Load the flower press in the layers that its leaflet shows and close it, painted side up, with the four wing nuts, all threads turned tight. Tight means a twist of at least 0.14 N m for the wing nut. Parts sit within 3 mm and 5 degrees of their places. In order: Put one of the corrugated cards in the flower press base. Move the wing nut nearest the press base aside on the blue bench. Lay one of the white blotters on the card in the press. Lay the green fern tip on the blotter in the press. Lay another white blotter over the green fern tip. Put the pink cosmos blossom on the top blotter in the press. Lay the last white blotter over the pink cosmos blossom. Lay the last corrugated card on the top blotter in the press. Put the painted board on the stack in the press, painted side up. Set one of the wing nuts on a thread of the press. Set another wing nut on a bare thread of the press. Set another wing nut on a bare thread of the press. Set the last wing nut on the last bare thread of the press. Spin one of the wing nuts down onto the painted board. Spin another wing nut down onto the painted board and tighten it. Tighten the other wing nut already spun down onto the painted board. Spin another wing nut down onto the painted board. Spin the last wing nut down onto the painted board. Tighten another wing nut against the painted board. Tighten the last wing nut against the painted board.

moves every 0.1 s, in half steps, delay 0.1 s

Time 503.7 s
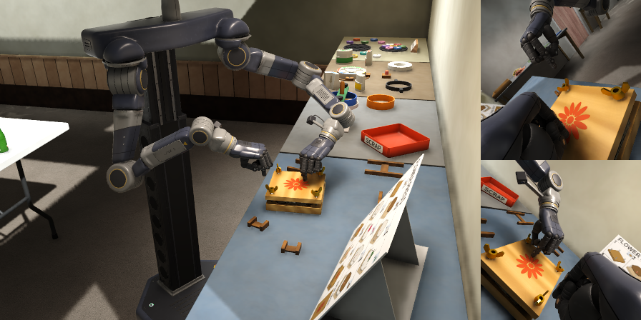C526 R511667578534594501594466501000t521544580i517547624m506544575r490540566l478539560e402667583 L545681594482597483572525565000t521456580i517452624m506456574r490460567l478461560e556624689

R502516504
R499504502501500498500
hold
hold
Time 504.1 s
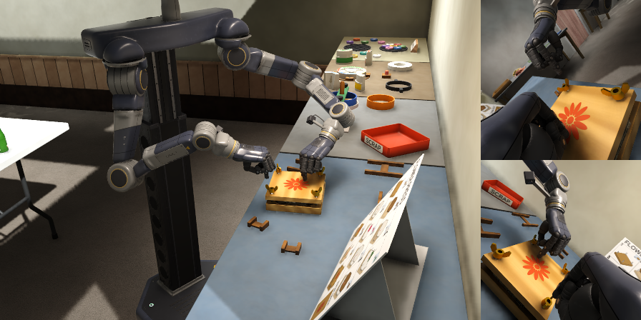C526 R512670579535594502593465503000t521544580i517547624m506544575r490540566l478539560e402667585 L545681594482597483572525565000t521456580i517452624m506456574r490460567l478461560e556624690

hold
hold
R494500498 L496498499
R493500496
hold
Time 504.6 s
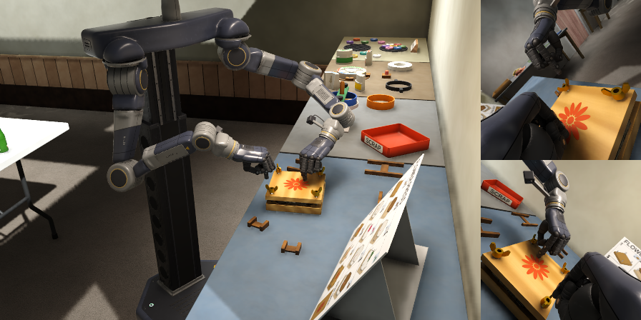C526 R512670579535594502593465503000t521544580i517547624m506544575r490540566l478539560e401667585 L545681594482597483572525565000t521456580i517452624m506456574r490460567l478461560e556624689

hold
L497500500
L499508502
L499516502503500500500
L499516502
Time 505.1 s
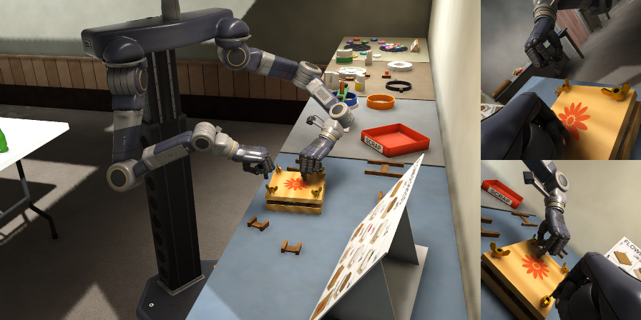C526 R512670578535594502593465503000t521544580i517547624m506544575r490540566l478539560e401667585 L545682593482597483572525565000t521456580i517452624m506456574r490460567l478461560e556624689

L500514503i499497501
L500516503
hold
hold
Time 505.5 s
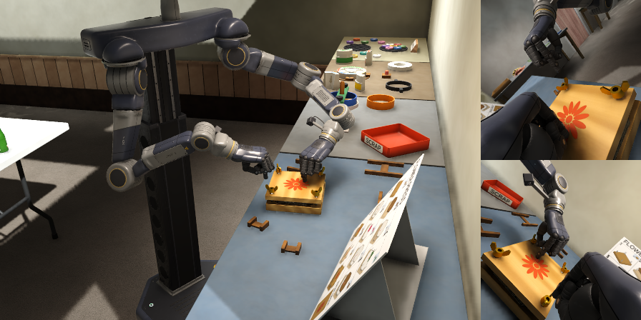C526 R511670579535593502593465503000t521544580i517547624m506544575r490540566l478539560e401667585 L545682594482597484572525565000t521456580i517452624m506456574r490460567l478461560e556625689

R499514489499500502500
R500528479 L499520502
R501534483499498502500
R500532494
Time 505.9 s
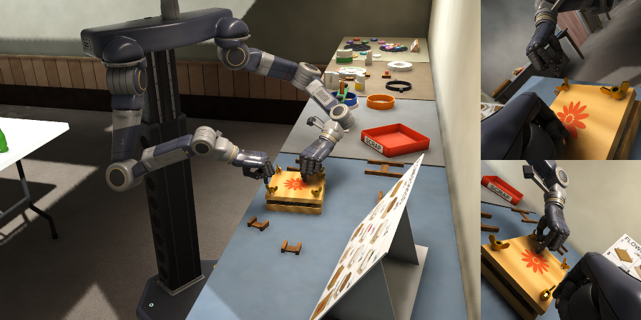C526 R511674576535594501594465503000t521544580i517547624m506544575r490540566l478539560e401667586 L545682594481597483571525565000t521456580i517453624m506456574r490460567l478461560e556625689

R496520505 Li500498501
R496506515 L500520503
R499498528e502504525 Li500498500
R506500534 Li500500499
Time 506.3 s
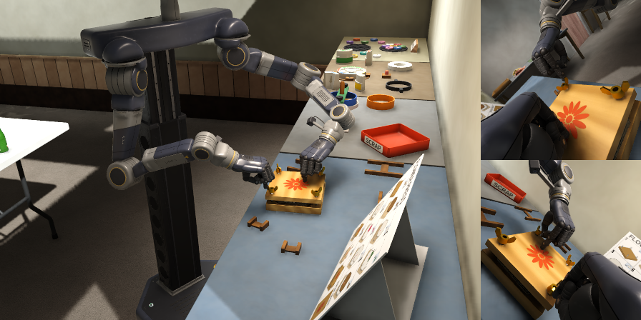C526 R511678577534594501594466504000t521544580i517547624m506544575r490540566l478539560e400668591 L545682594481597484571525565000t521456580i518453624m506456574r490460567l478461560e556625688

R519500530
R533500517i500502501
R537500500 Li500502500
R535500480 L500520503i500503499
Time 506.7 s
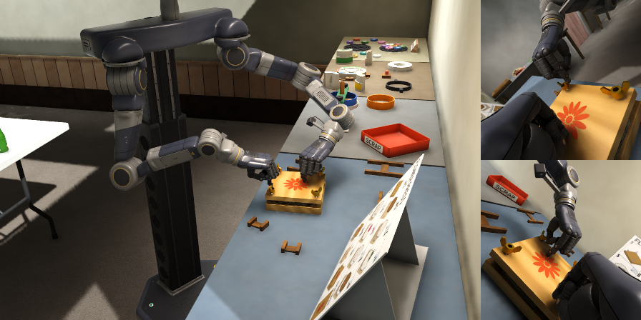C526 R516678582534594501594466504000t521544580i518546624m506544575r490540566l478539560e403668590 L545682593481597483571525565000t521456580i517453623m506456574r490460567l478461560e556625688

R521500466i499504501 Li500500501
R504500459 L502522504i500502499
R486500461i499502501 Li501503499
R469500471i500501501 Li501505497
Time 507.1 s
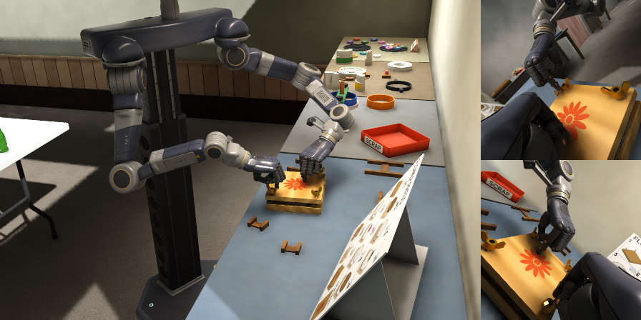C526 R519678575534594502594466504000t521544580i517549625m506544575r490540566l478539560e405666578 L545682593481597483571525565000t521456580i517454624m506456574r490460567l478461560e556625688

R461500490i500498500 Li501504498
R460500510i500499500e479514558
R473500529i500498499e486510554 Li501507497
R488500539e494508547 Li500504499
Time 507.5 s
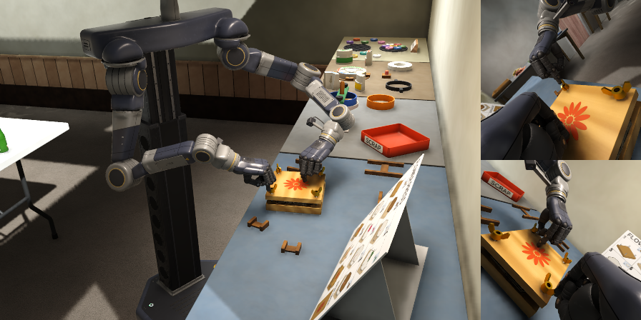C526 R511678574535594501594465504000t521544580i517551626m506544575r490540566l478539560e401668587 L545682593481597483571525565000t521456580i518455623m506456574r490460567l478461560e556625688

R506498542i500497499e510506537 L503520505i501508497
R521500537i500501500 Li501507497
R532504524i500501501 Li502509496
R539504504
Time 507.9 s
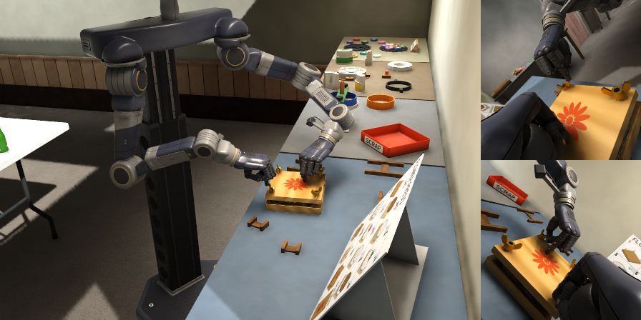C526 R513678582534594502594466504000t521544580i518546624m506544575r490540566l478539560e402669594 L544682593481597483571525565000t521456580i518456623m506456574r490460567l478461560e556625688

R537500481
R527498468i499504501 Li501511494
R508498462 Li500508496
R490498463i499504502 Li501510495
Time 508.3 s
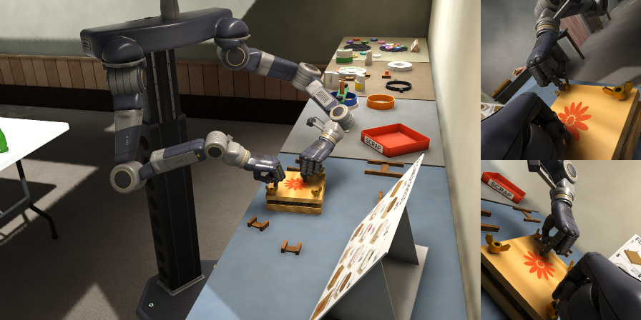C526 R520678578534594502594466504000t521544580i518546624m506544575r490540566l478539560e405666580 L544682593481597484571525565000t521456580i519458622m506456574r490460567l478461560e556625688

R472500471i499505502 L505522510i501506497
R462502486i499504501
R462502507i500501500 Li501506497
R468500525i500497499
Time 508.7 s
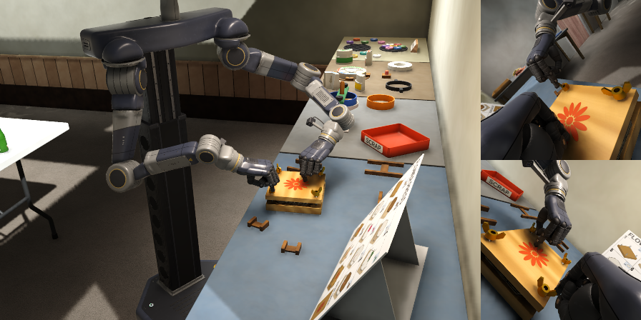C526 R513679573535594502594465504000t521544580i516553626m506544575r490540566l478539560e402667583 L544682593481597483571525565000t521456580i518458622m506456574r490460567l478461560e556625688

R483500538i500496499e500510565 Li501505497
R502498544e497504521
R516500534i500498499
R523502522
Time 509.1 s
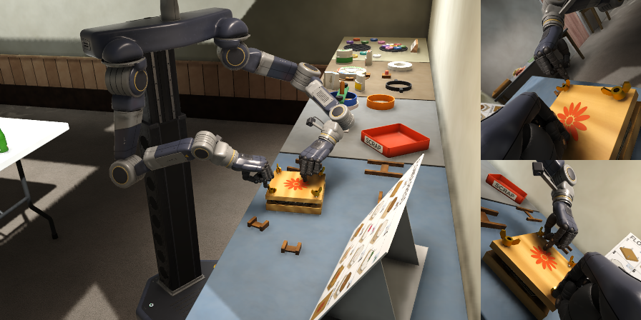C526 R511678580535594501594465504000t521544580i517548625m506544575r490540566l478539560e401669596 L544682593481597483571525565000t521456580i518457622m506456574r490460567l478461560e556625688

R524502512
R520500501i500499500 Li501506497
R514498499 Li501507497
hold
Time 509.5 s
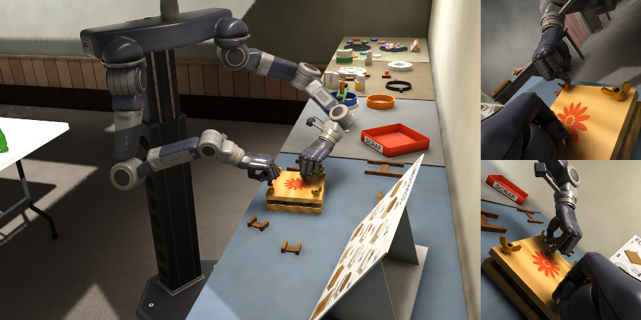C526 R515678582534594502594466504000t521544580i518544623m506544575r490540566l478539560e403669590 L544682593481597483571525565000t521456580i518458622m506456574r490460567l478461560e556625688

Ri499504501 Li502508496
hold
hold
R503500500i499503501
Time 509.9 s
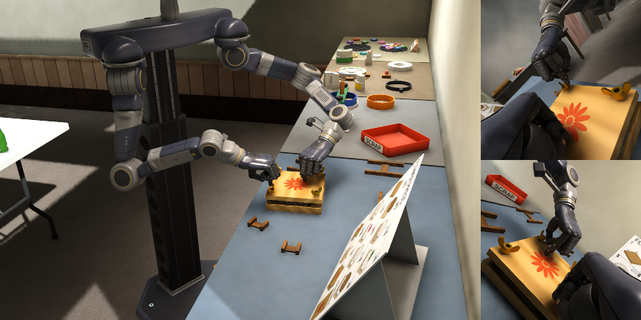C526 R516678582534594502594466504000t521544580i518545624m506544575r490540566l478539560e403668588 L544682593481597484571525565000t521456580i518459622m506456574r490460567l478461560e556625688

R507502498i499504501
R508504496499502502500
R511502496
R512500495i499505501
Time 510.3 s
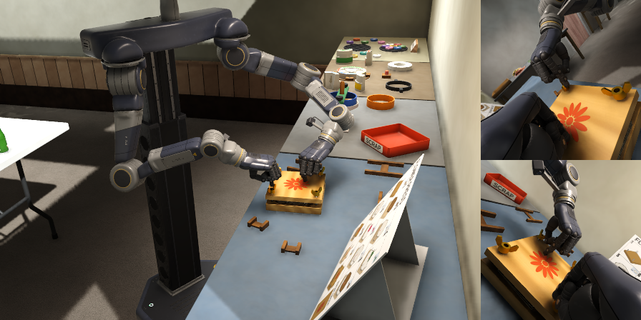C526 R517679581534594501594466504000t521544580i518545624m506544575r490540566l478539560e404668586 L544682593481597484571525565000t521456580i518459621m506456574r490460567l478461560e556625688

R511500493
R509500492
R508500491i499505502
R506500490i499506502
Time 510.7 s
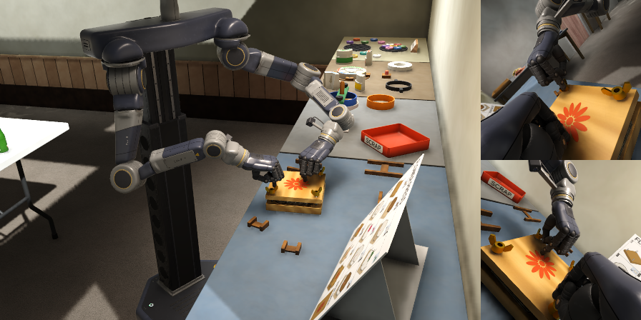C526 R519679580534594501594466504000t521544580i518546624m506544575r490540566l478539560e405667582 L544682593481597484571525565000t521456580i518459621m506456574r490460567l478461560e556625688

R503500490i499506502
R503500490
R502500488
R498500490
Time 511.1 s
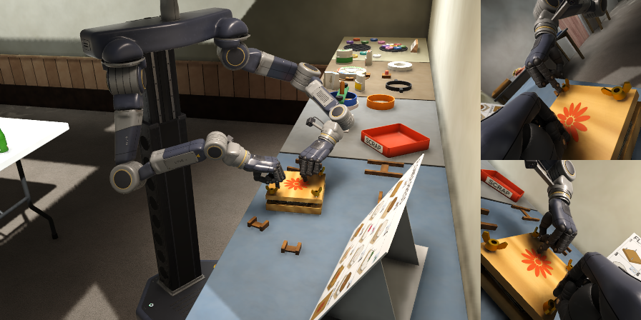C526 R520679577534594501594466504000t521544580i517551626m506544575r490540566l478539560e406666580 L544682593481597484571525565000t521456580i518459621m506456574r490460567l478461560e556625688

R495500490
R496500492i500499500
R496500492
R494500492
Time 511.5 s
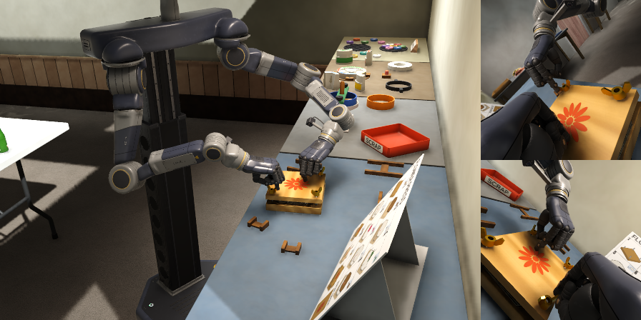C526 R519679575534594501594466504000t521544580i517552626m506544575r490540566l478539560e405666579 L544682593481597484571525565000t521456580i518459621m506456574r490460567l478461560e556625688

R491500495
R490500497i500499500
R490502497
R488502498i500497499
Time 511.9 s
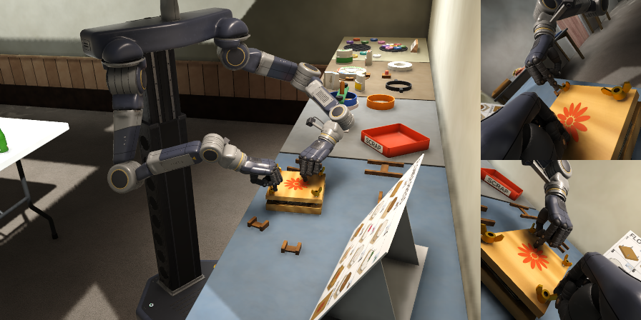C526 R517679573534594501594466504000t521544580i517552626m506544575r490540566l478539560e404666581 L544682593481597484571525565000t521456580i518459621m506456574r490460567l478461560e556625688

R489500501i500497499
R489500504i501496499
R490500505
R490500505i500497499
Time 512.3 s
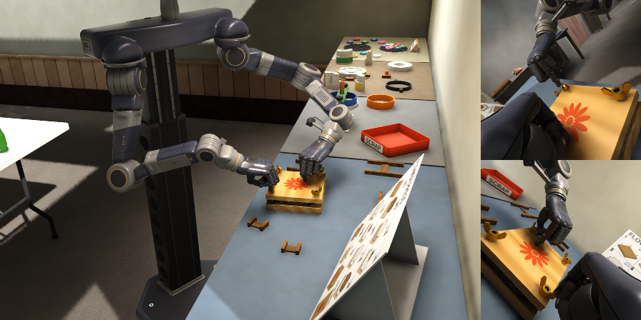C526 R514679573534594501594466504000t521544580i517549625m506544575r490540566l478539560e402667584 L544682593481597484571525565000t521456580i518459621m506456574r490460567l478461560e556625688

R491500508
R491502511
R494500510
R495500512
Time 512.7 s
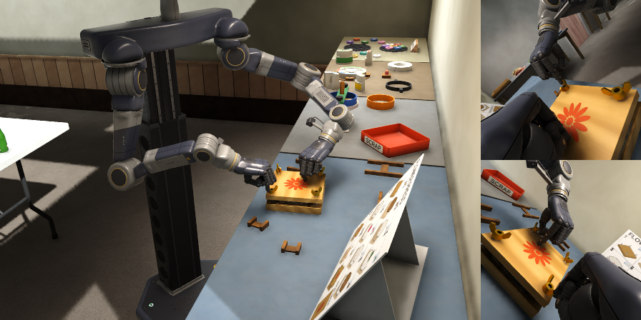C526 R512679575534594501594466503000t521544580i517548625m506544575r490540566l478539560e401668589 L544682593481597484571525565000t521456580i519459621m506456574r490460567l478461560e556625688

R497500513
R498500514
R498500514
R500500513
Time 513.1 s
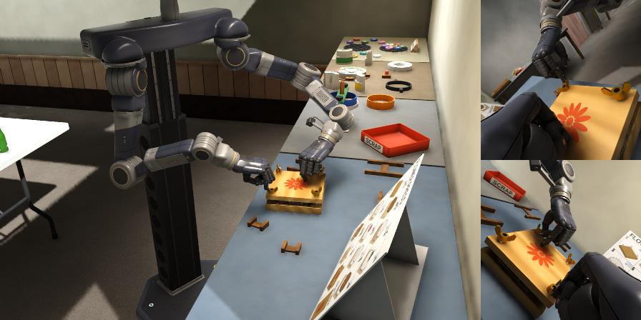C526 R511679577534594501594466504000t521544580i517547624m506544575r490540566l478539560e402669594 L544682593481597484571525565000t521456580i519460621m506456574r490460567l478461560e556625688

R504500514
R505500512
R505500512
R507500511i500501500
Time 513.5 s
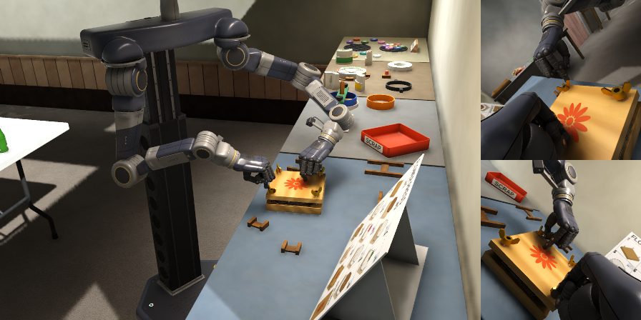C526 R512679579534594501594466504000t521544580i517546624m506544575r490540566l478539560e403669597 L544682593481597484571525565000t521456580i519460621m506456574r490460567l478461560e556625688

R509500511
R511500509
R512500508 L505520507
R512500505
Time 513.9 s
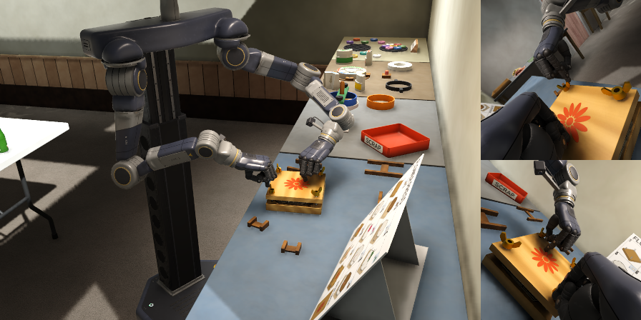C526 R513679581534594501594466504000t521544580i518545623m506544575r490540566l478539560e403669595 L544682593481597484571525565000t521456580i519460621m506456574r490460567l478461560e556625688

R512502502 L505522507
R513500503 Li501506497
R513500500i499506502
R511502499
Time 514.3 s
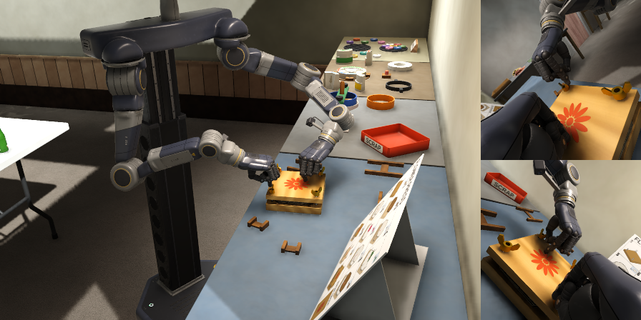C526 R516679582534594501594466504000t521544580i518544623m506544575r490540566l478539560e403669589 L544682593481597484571525565000t521456580i519460621m506456574r490460567l478461560e556625688

R511502496i499504501
R512500495i499505501
R512500492i499505502 Li501505498
R511500491i499505502 Li500504498
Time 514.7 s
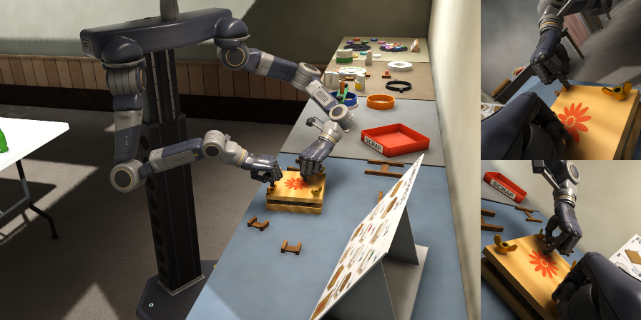C526 R518679581534594501594466504000t521544580i518543623m506544575r490540566l478539560e404668585 L544682593481597484571525565000t521456580i519460621m506456574r490460567l478461560e556625688

R510500488
R509500484i498509503 Li501505497
R502500501 Li500503498
Ri498511504
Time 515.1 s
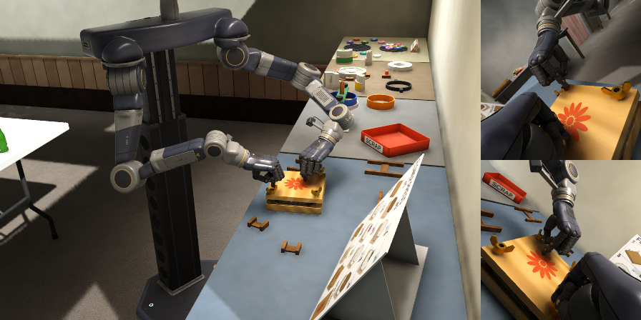C526 R519679580534594502594466504000t521544580i518541622m506544575r490540566l478539560e405667582 L544682593481597483571525565000t521456580i519460621m506456574r490460567l478461560e556625688

Ri498510503
Ri498510503 Li500502499
R504502498i498511503
Ri498511503
R503502497i498511503
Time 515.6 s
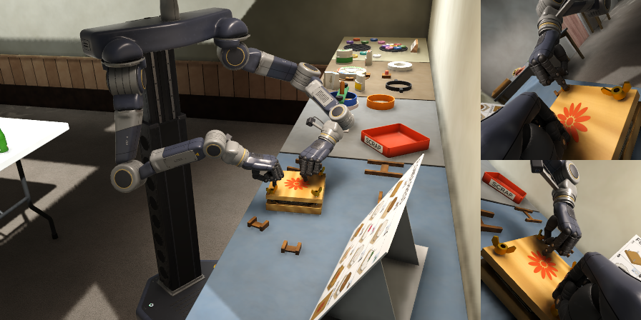C526 R519679581534594501594466504000t521544580i517547624m506544575r490540566l478539560e405667583 L544682593481597484571525565000t521456580i519460621m506456574r490460567l478461560e556625688

R496502499
R494496500
R496484502
R497468500501500498500i498508502
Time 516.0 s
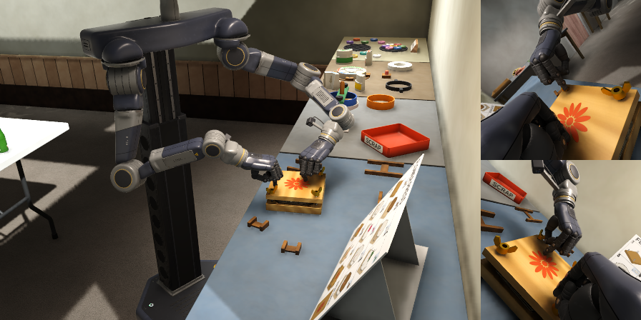C526 R518679582534594501594466504000t521544580i516552626m506544575r490540566l478539560e405668585 L544682593481597484571525565000t521456580i519460621m506456574r490460567l478461560e556625688

R497454500i499500500
R496438505i501493498 L505520507
R491420511i501491498
R479414524i501493498
